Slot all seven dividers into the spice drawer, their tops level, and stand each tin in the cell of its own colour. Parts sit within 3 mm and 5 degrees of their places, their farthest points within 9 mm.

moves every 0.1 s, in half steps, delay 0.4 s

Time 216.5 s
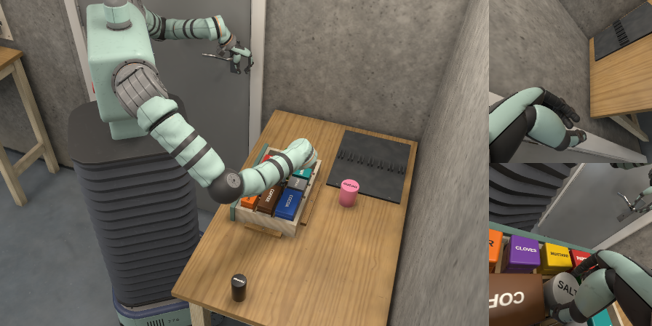C542 R527761521498600499461500592029t512510604i512567605m506538552e486703455 L499725627500600500403500476014t513474605i518448606m503448605e419701664

R498498500
R498502498500500502500t500511499i501489499
Rt500504500i500496500
R500496500t500499500i500501500
Rt500499500i500501500
R498494500t500498500i500502500
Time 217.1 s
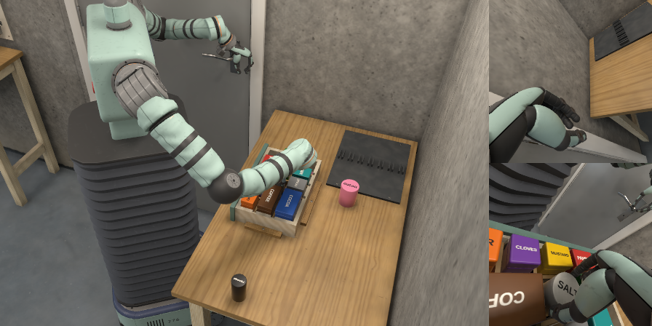C542 R527762521498600499461500592030t512510604i512567605m506538552e486703455 L499725627500600500403500476014t513474605i518448606m503448605e419701664

R498476498t500498500i500502500
R495456495500500498500t500495500i500506500m500500502
R487452472t500496500m500499505
R479460445500502500500i501503500
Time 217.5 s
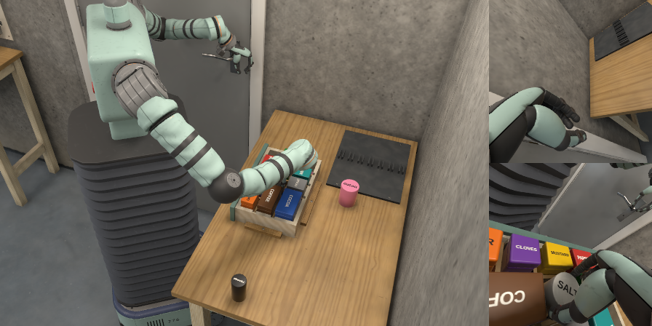C542 R527762521498600499461500592032t512509605i512569606m506538552e486703456 L499725627500600500403500476014t513474605i518448606m503448605e419701664

R473476421500504500500m500500505
R469490408500508500500m500500505
R467496404500510500500m500500505e443482434
R467498404500512500500t500501500
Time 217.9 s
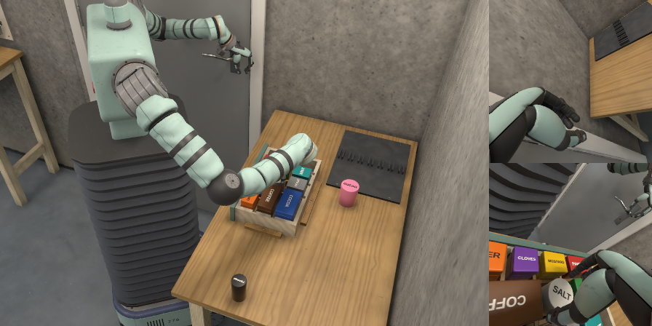C542 R526753517499600499461501592039t512505605i512574606m506537555e485700451 L499725627500600500403500476014t513474605i518448606m503448605e419701664

R467498406500514500500
R467498406500514502500
R467498404500514502500
R467498404500514500500
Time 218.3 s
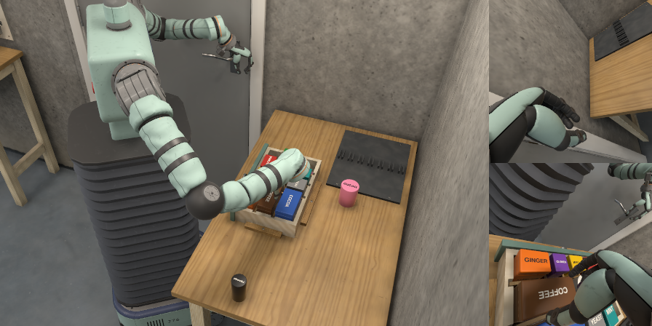C542 R519752497499600499467501594039t512504605i513574606m506537561e475695435 L499725627500600500403500476014t513474605i518448606m503448605e419701664

R465498406500512500500
R467498406500512500500
R467498406500514500500
R467498406498514500500
